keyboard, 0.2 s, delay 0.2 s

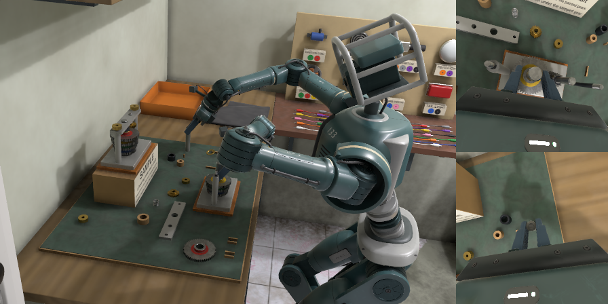R -92 723 1542, -55 83 9, 15 -1 99, 17. L 26 716 1219, -55 83 8, 14 0 99, 40. Base. Camera 825, 4 46 89, 100 -8 0

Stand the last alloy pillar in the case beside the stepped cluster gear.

R> x16 L> d4 r4 s1 x2
